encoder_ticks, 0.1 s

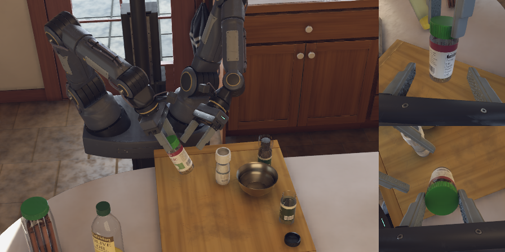R joints -31 30 6 82 -3 61 142, 456 81 211, 8 42 -91, 96 -26 -3, 48. L joints 26 -3 16 128 60 36 50, 426 150 179, 57 -63 -52, -82 -49 -31, 79. Torso joints 520. Camera 1830 71 1303, -80 4 -60, 7 100 -2
1695,2394,2117,2982,2019,2742,3663,48,2338,2016,2234,3502,2736,2454,2617,79,520

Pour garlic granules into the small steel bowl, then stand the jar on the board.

1695,2394,2117,2981,2020,2742,3662,38,2326,2045,2245,3500,2760,2422,2597,75,520
